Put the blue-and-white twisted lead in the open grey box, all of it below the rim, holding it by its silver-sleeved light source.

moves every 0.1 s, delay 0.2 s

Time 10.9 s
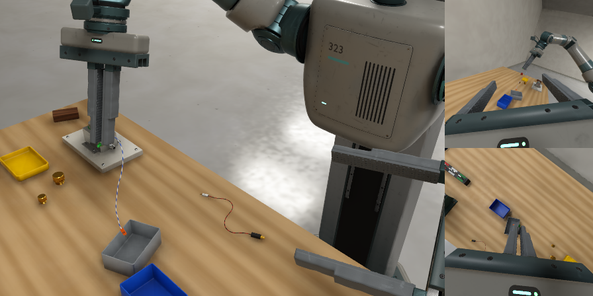C534 R451600401490594468404500529009e448523506 L526585347412507547540459582128e640642338

hold
hold
hold
hold
hold
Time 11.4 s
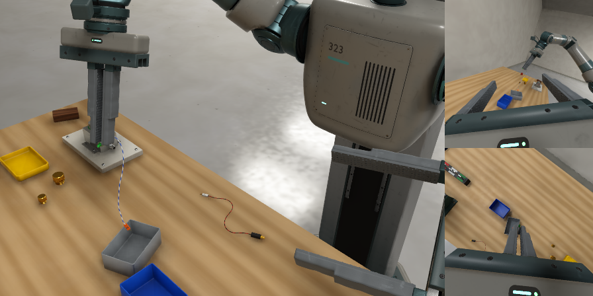C534 R451600401490594468404500529009e448523506 L526585347412507547540459582128e640642338

hold
hold
hold
hold
hold
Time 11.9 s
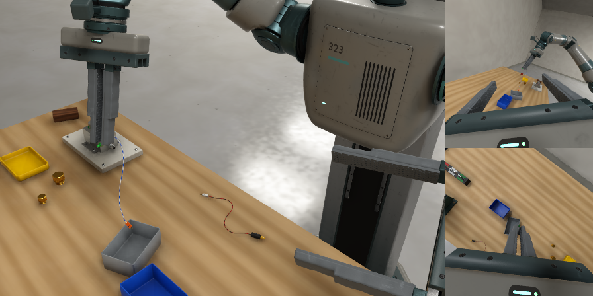C534 R451600401490594468404500529009e448523506 L526585347412507547540459582128e640642338

hold
hold
R500503501
R500509502500501500500
R500518502500503500500
R499526501e494509493
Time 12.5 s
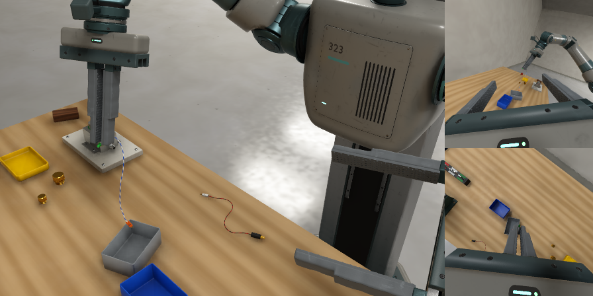C534 R451600401490594468404500529009e448523506 L526585347412507547540459582128e640642338

R498532498e491513489
R496536493499498500500
R494537488499493500500
R494537484500489501500
R497536481500487501500
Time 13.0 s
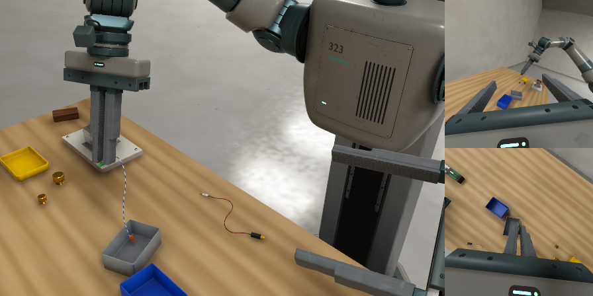C534 R450611400490594468405500531009e445527504 L526585347412507547540459582128e640641338

R502536480499485500500
R509536483499483500500e489528478
R513536487499481500500e489529481
R518536494499481500500e489528486
R520535500499481500500
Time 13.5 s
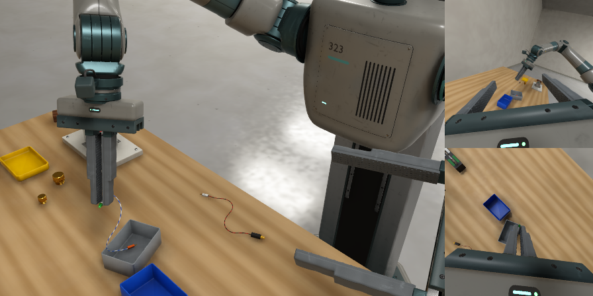C534 R449627392496594467401500513009e441536495 L526585347412507547540459582128e640641338

R518534508500482500500
R514533515500483500500
R510529520500484500500
R508526523500485500500
R506521521500487500500
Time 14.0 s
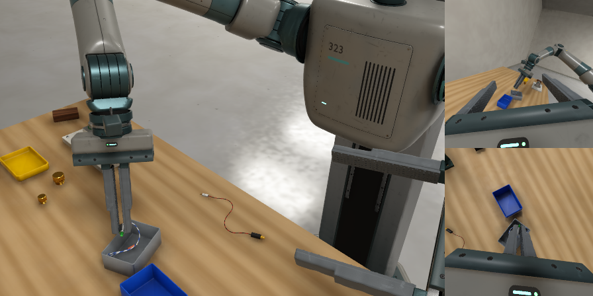C534 R456642392504594467401499486009e437546492 L526585347412507547540459582128e640642338

R505519518500490500500
R504519511500493499500
R502519506e495515499
R501520503e496515495
R501519502e497513494
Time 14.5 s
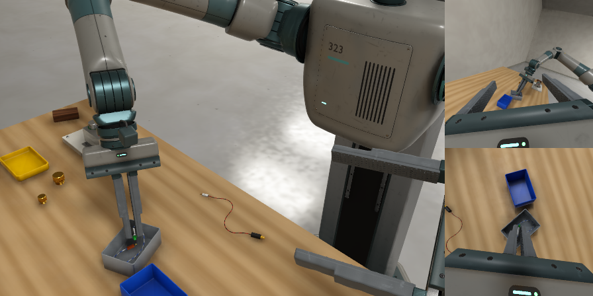C534 R459652400510594468405499469009e434552497 L526585347412507547540459582128e640642338

R501515501500500501500e498510494
R501511501e499507494
hold
hold
hold
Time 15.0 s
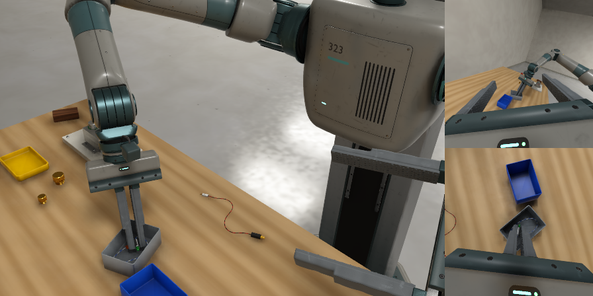C534 R459659400511594468406500467009e433556495 L526585347412507547540459582128e640642338

hold
R500499501500500500510
R500499501500500500508
hold
hold
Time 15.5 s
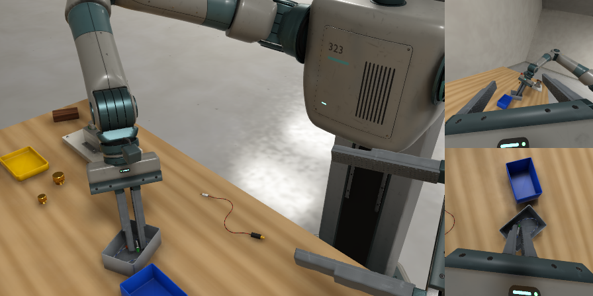C534 R459660400511594468406500467019e433557495 L526585347412507547540459582128e640642338

R501498501
R501493501
R501487502
R500476503
R499467505
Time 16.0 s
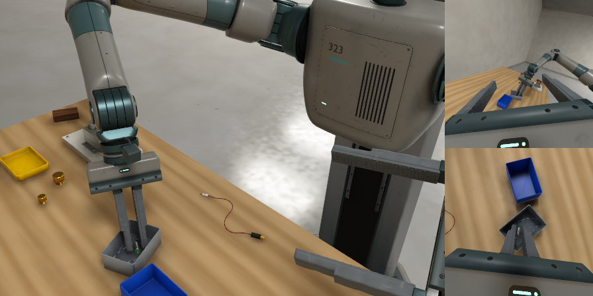C534 R459659400511594468406500467017e433556495 L526585347412507547540459582128e640642338

R497457509
R496451514e503483526
R494445519e504483531
R494444522500500500533e504485534
R494453520
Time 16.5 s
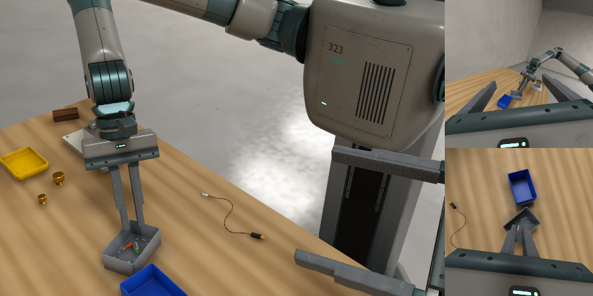C534 R458646403510594468405499467017e434550502 L526585347412507547540459582128e640642338

R496465515
R498480509
hold
hold
hold
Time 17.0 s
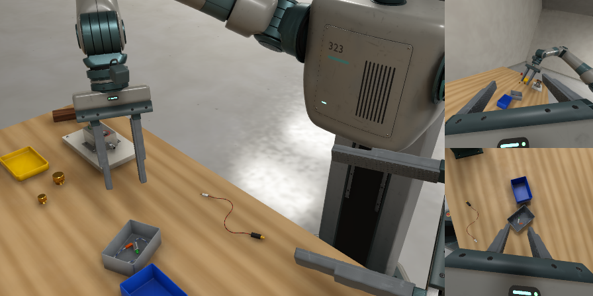C534 R456628410510594468405499467050e436545513 L526585347412507547540459582128e640642339

hold
hold
hold
hold
hold
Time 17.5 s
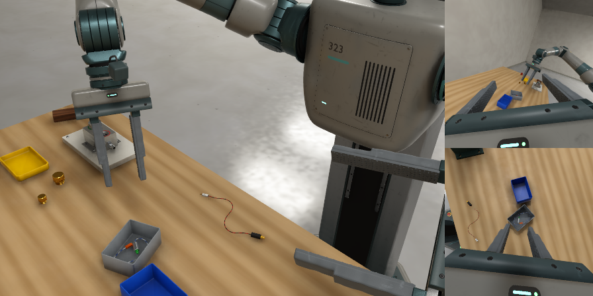C534 R456627410511594468405499467050e436544514 L526585347412507547540459582128e640642338

hold
hold
hold
hold
hold
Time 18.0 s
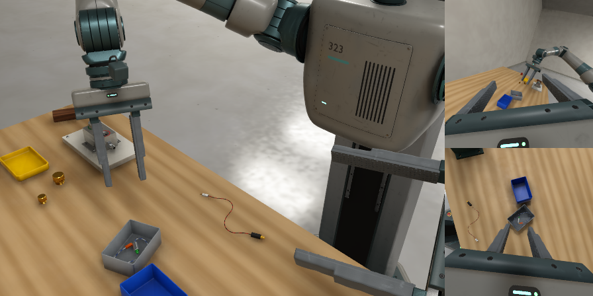C534 R456627410510594468405499467050e436544514 L526585347412507547540459582128e640641338

hold
hold
hold
hold
hold
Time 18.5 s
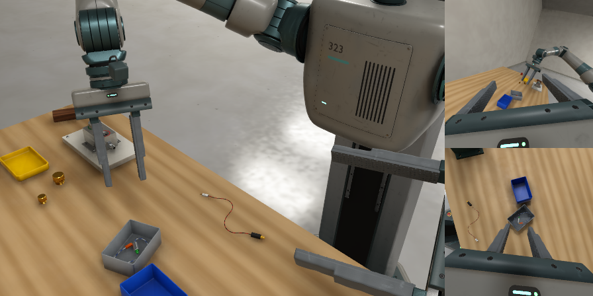C534 R456627410510594468405499467050e436544514 L526585347412507547540459582128e640641338

done
